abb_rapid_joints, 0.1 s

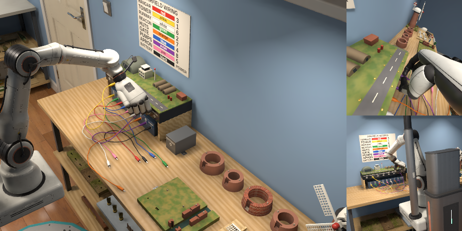R joints -11 14 102 -64 76 105, 648 8 120, 26 0 -96, 0 -100 0, 0, tips 24 52 155, 27 77 157, 9 64 89, -15 61 80, -32 59 72. Torso joints 408. Base. Camera -134 -1266 1181, 48 65 -59, 80 -60 0
MoveAbsJ [-11.4,14.1,102.2,-63.5,75.9,104.9], vmax, fine, tool0;
g_MoveTo 0.0;
Set_thumb [23.9,52.5,154.9];
Set_index [26.7,77.4,157.5];
Set_middle [9.4,63.8,89.2];
Set_ring [-14.6,61.5,79.7];
Set_little [-31.6,59.4,72.1];
Set_torso [408.1];
Set_base [0.0,0.0,0.0];

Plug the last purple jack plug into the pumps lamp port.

MoveAbsJ [-11.4,14.2,102.2,-63.5,76.1,104.7], vmax, fine, tool0;
Set_thumb [22.9,51.9,154.8];
Set_index [26.3,78.2,157.5];
Set_middle [9.3,63.8,89.1];
Set_ring [-14.7,61.8,79.4];
Set_little [-30.4,59.0,72.3];
Set_base [0.1,0.0,0.0];
